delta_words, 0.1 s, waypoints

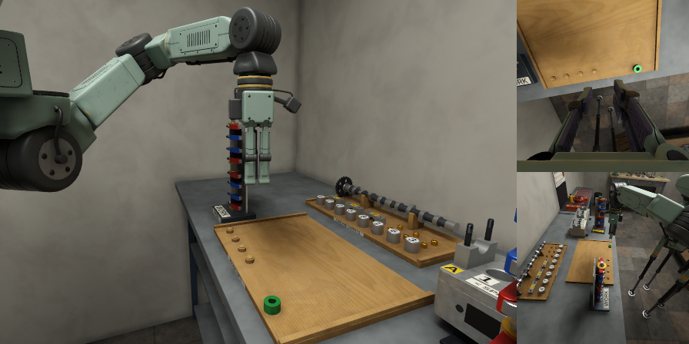R -6 109 514, 0 100 1, 19 1 -98, 35. Base. Camera 327, 0 21 98, 100 0 0

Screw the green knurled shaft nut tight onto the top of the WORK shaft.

R right 26 down 90 near 98 tipnear 1 ccw 54 B500500500
